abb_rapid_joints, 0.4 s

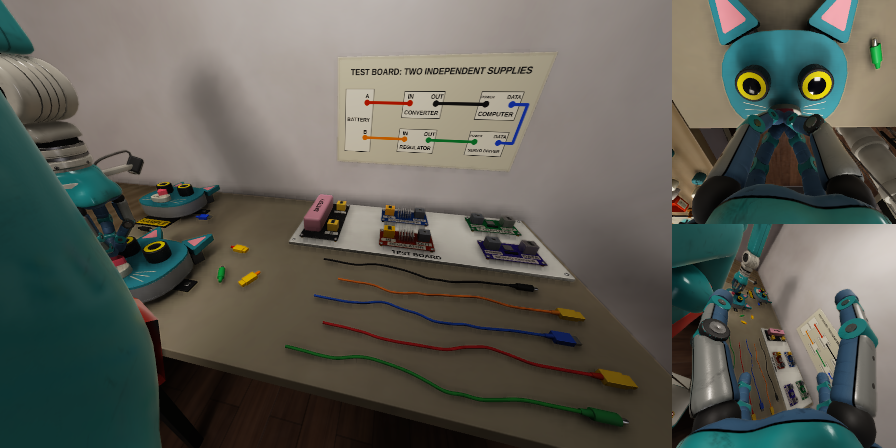R joints 36 57 -3 139 117 -53 83, 288 -111 453, 1 98 -18, 99 -4 -11, 126, tips 0 -73 123, 72 0 123, 0 72 123, -72 0 123. L joints -4 130 -70 138 63 -13 -153, 84 521 93, -2 -1 -100, 98 -21 -2, 2, tips 0 7 124, 8 0 125, 0 -8 124, -8 0 125. Torso joints 542. Base. Head 46 31. Camera 138 64 309, 60 61 -52, 72 -70 0
T_ROB_R: MoveAbsJ [36.5,56.6,-3.4,138.9,117.2,-52.7,82.5], vmax, fine, tool0;
T_ROB_R: g_MoveTo 126.1;
T_ROB_R: Set_thumb [0.0,-72.6,123.2];
T_ROB_R: Set_index [72.4,0.0,123.3];
T_ROB_R: Set_middle [0.0,72.4,123.3];
T_ROB_R: Set_ring [-72.4,0.0,123.3];
T_ROB_L: MoveAbsJ [-4.1,130.4,-70.4,138.0,62.8,-13.5,-152.9], vmax, fine, tool0;
T_ROB_L: g_MoveTo 1.6;
T_ROB_L: Set_thumb [0.0,7.0,124.2];
T_ROB_L: Set_index [7.9,0.0,124.8];
T_ROB_L: Set_middle [0.0,-8.0,124.3];
T_ROB_L: Set_ring [-7.6,0.0,125.0];
Set_torso [542.4];
Set_base [0.0,0.0,0.0];
Set_head [45.8,31.3];

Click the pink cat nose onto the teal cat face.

T_ROB_R: MoveAbsJ [36.5,56.6,-3.4,138.8,117.2,-52.7,82.6], vmax, fine, tool0;
T_ROB_L: MoveAbsJ [1.2,128.1,-76.4,138.3,53.4,-14.7,-145.6], vmax, fine, tool0;
T_ROB_L: g_MoveTo 0.0;
T_ROB_L: Set_thumb [0.0,1.0,121.2];
T_ROB_L: Set_index [-0.5,0.0,119.8];
T_ROB_L: Set_middle [0.0,0.5,120.3];
T_ROB_L: Set_ring [2.4,0.0,120.0];
Set_head [45.9,31.3];
